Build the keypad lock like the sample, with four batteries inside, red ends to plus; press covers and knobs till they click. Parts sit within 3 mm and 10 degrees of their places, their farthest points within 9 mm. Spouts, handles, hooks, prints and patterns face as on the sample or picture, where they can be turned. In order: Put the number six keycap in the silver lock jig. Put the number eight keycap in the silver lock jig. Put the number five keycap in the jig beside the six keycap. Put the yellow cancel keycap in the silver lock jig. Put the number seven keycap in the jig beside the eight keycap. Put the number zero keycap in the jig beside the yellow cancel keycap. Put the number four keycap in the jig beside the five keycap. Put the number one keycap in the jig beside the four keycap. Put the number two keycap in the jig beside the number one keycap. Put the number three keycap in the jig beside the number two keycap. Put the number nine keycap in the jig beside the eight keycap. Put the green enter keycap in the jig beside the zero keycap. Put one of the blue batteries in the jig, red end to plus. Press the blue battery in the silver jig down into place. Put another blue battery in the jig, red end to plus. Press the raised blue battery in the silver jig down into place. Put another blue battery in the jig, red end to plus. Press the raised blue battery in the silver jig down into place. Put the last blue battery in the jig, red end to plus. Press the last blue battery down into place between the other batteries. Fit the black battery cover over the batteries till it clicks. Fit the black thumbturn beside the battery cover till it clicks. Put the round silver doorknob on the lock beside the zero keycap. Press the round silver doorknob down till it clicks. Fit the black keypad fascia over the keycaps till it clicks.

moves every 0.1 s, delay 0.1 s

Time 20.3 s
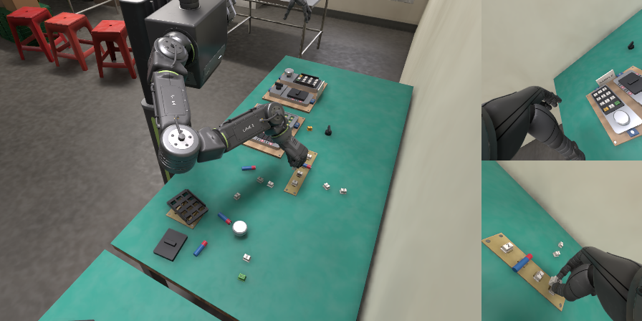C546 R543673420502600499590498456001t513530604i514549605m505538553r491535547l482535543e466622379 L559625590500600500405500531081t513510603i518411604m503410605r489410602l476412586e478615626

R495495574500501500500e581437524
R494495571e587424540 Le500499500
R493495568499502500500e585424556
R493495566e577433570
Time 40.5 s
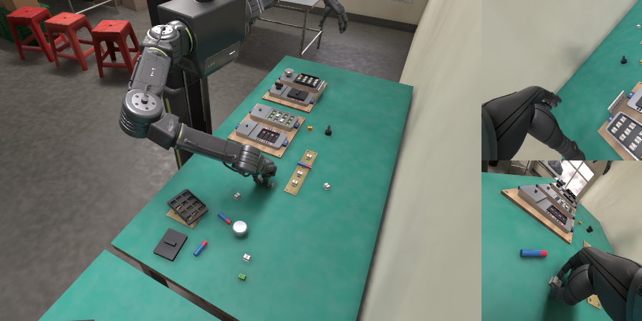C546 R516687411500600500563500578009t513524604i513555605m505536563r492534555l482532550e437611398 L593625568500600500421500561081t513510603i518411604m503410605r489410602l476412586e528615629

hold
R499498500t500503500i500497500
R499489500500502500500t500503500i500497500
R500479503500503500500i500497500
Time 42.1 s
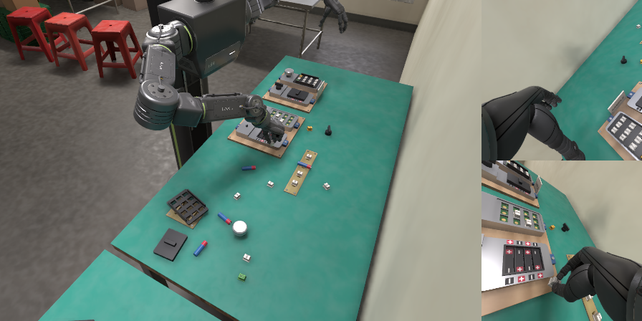C546 R528675449499600500598501520000t513530604i514549605m506537555r492534549l482533545e451606398 L593625568500600500421500561081t513510603i518411604m503410605r489410602l476412586e528615629

R517492549501527497500e553525516
R517492549501527497500e560521522
R516493550500526498500m500501499r500501499l500501499e568510528
R516494549500526499500e573499536
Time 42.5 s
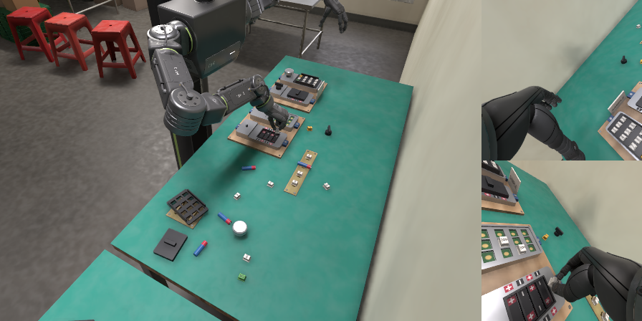C546 R534673464501600500600499491001t513530604i514549605m506537553r492534548l482533544e469613404 L593625568500600500421500561081t513510603i518411604m503410605r489410602l476412586e528614629

R516494550500526499500e580475546
R515495549500525499500e583449560 Le500501500
R514499548499524499500t502510497r499501499l500501499e578439571
R513505543499522499500e564448573
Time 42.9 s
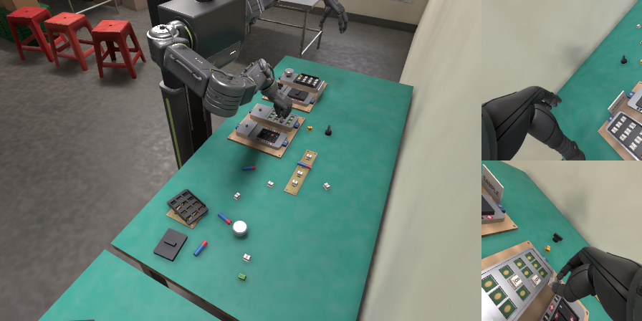C546 R539671480502600500593498464001t513530604i514549605m506538553r492535547l482534543e494602420 L594625568500600500421500561081t513510603i518411604m503410605r489410602l476412586e528615629

R509513530499516499500e543473558
R505519517e523497533
R501516506t500506498e510507515
Re504507506
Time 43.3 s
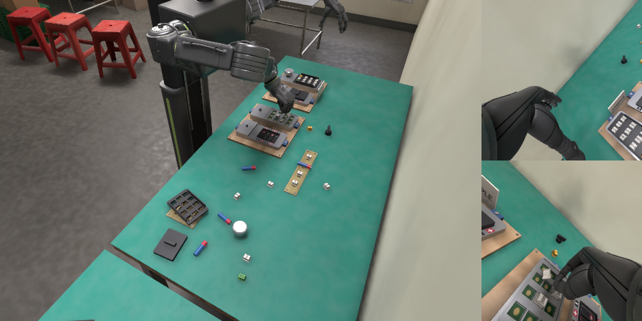C546 R542676487502600498588497452000t514535603i514544603m506538553r491536547l482535542e505597434 L594625568500600500421500561081t513510603i518411604m503410605r489410602l476412586e529615629

R499504500t499494502i499505503m499499510r500498509l501498508
Rt499499500i499503501m499499509r500498508l501498507
Rt499496502i499505502m500500507r500499507l500499506
Rt500499500i499500500r500500502
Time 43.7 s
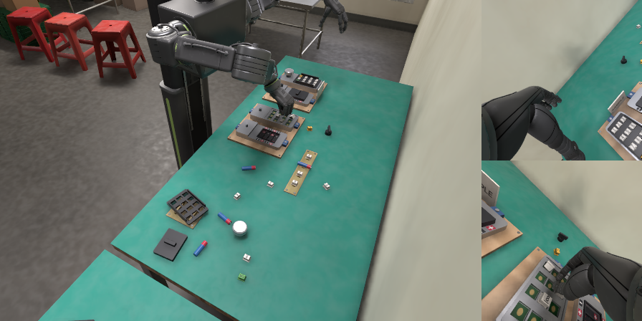C546 R542677488502600498588497452000t513532604i513548605m505537562r491534555l482533549e505598435 L593625568500600500421500561081t513510603i518411604m503410605r489410602l476412586e528615629

Rt500503499i501496499l501500500
R499497500498496501500t500502499i501497499r500500499l500500499
R500494501495491502500t500494500i500505500l501500500e500499501
R501492502492486503500t500488501i499512501r501500500l500500501e499500498
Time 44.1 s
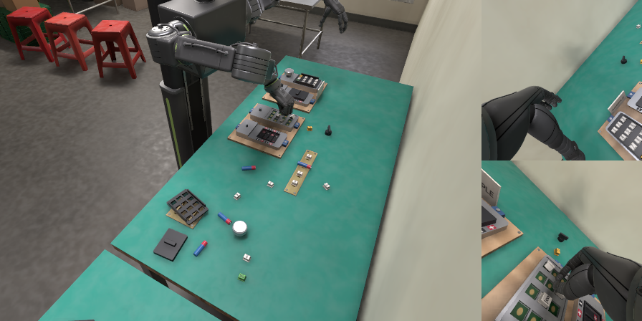C546 R542677487502600498588497453000t513533603i514546604m505537562r491534555l482533549e505597435 L593625568500600500421500561081t513510603i518411604m503410605r489410602l476412586e528615629

R502493502489482504500t500488501i499512501r500500501e500502500
R502494502488480504500e500503500
R502495502487479504500e500503499
R502496503487478503500e501504502
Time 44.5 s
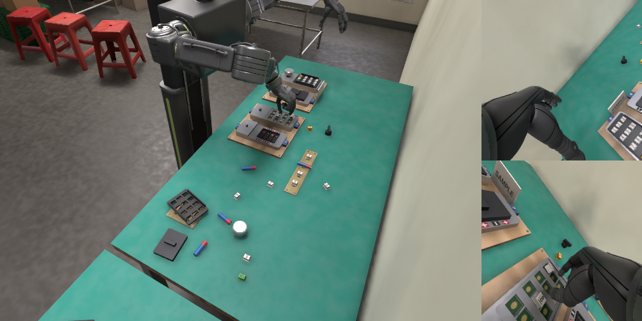C546 R543675488499599484597497474014t513521604i513559605m505537562r491534556l482533550e505598434 L593625568500600500421500561081t513510603i518411604m503410605r489410602l476412586e528615629

R503497503487478502500e501503501
R503498503487478501500e501504501
R503499503486478500500e501507501
R502500502486478499500e500508499
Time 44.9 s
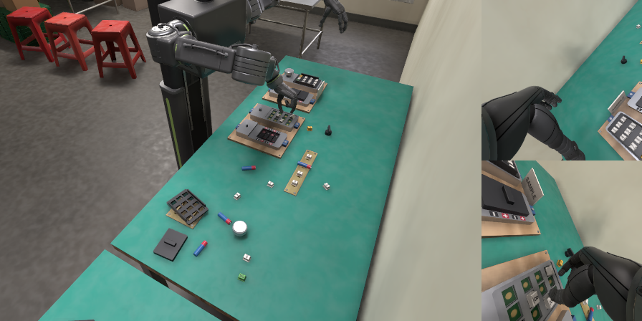C546 R544674488502595470600497498015t513520604i513559605m505537562r491534556l482533550e505599435 L593625568500600500421500561081t513510603i518411604m503410605r489410602l476412586e528615629

R502500503486478499500e499512497
R502500502487478498500e499511498
R502500503487478497500e499508497
R502500502487478496500e499506498
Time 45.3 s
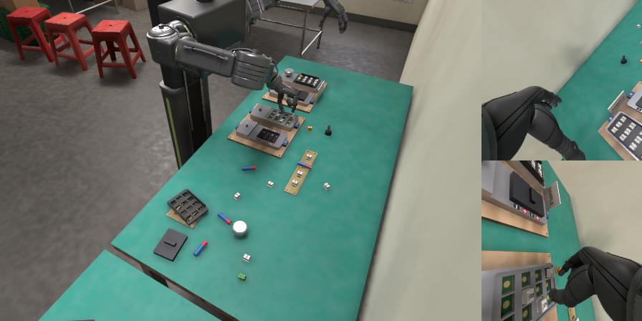C546 R546674489511591459598497520015t513520604i513559605m505537562r491534556l482533550e505601434 L593625568500600500421500561081t513510603i518411604m503410605r489410602l476412586e528615629

R502500502487478495500e498506497 Le500502500
R502501502487478494500
R501501502488478494500
R501501501488478493500
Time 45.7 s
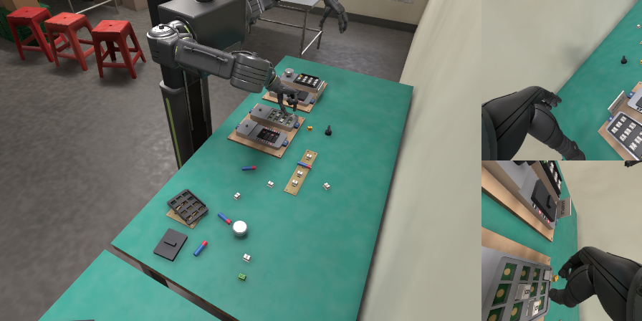C546 R547674489528582451589497546015t513520604i513559605m505537562r491534556l482533550e504603433 L594625568500600500421500561081t513510603i518411604m503410605r489410602l476412586e529615629

R501501501489478492500
R501502501489479492500e498499496
R501503501490479491500e493509489
R500503501490478491500e487521482
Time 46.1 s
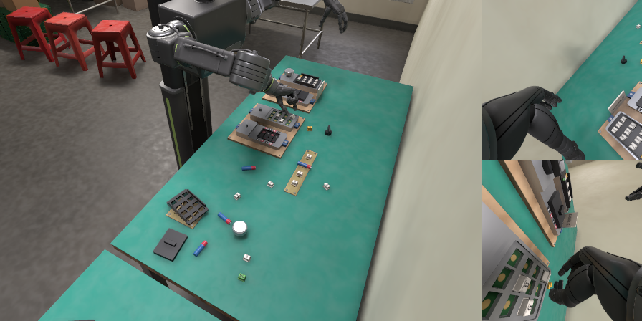C546 R549674490545574450577497564015t513520604i513559605m505537562r491534556l482533550e504601433 L593625568500600500421500561081t513510603i518411604m503410605r489410602l476412586e529615629

R500504500491478490500e482526476
R500505499492479490500e480528477
R500507499493481490500e480527479
R500506499495486492500e484522485
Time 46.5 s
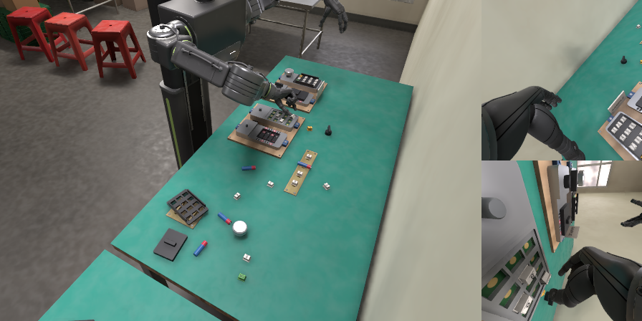C546 R550676490565563457558497582015t513520604i513559605m505537562r491534556l482533550e498610425 L593625568500600500421500561081t513510603i518411604m503410605r489410602l476412586e528615629

R499504500
hold
hold
hold
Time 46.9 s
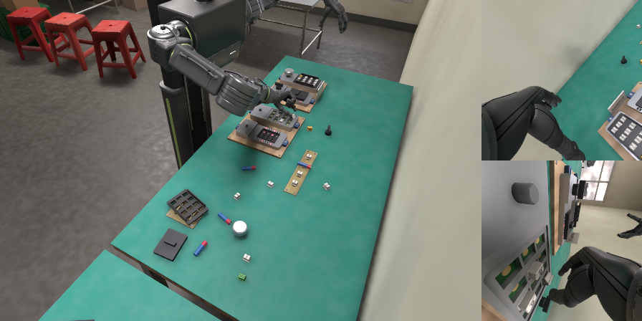C546 R550677490570559460551497586015t513520604i513559605m505537562r491534556l482533550e495614423 L594625568500600500421500561081t513510603i518411604m503410605r489410602l476412586e528615629

hold
R499504500
R499508500e496512498
R499510500e494516497
R499509500e493517497
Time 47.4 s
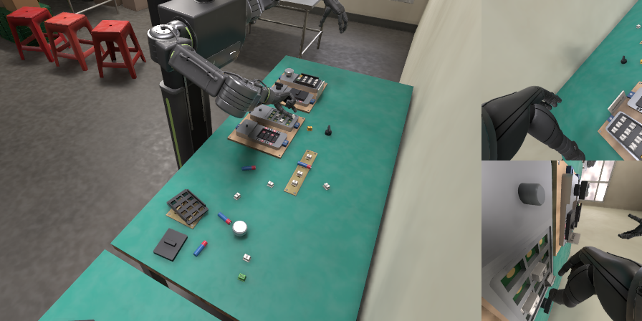C546 R550679490570559460551497586015t513520604i513559605m505537562r491534556l482533550e495616423 L594625568500600500421500561081t513510603i518411604m503410605r489410602l476412586e528615629

Re495512498
R499503499
hold
hold
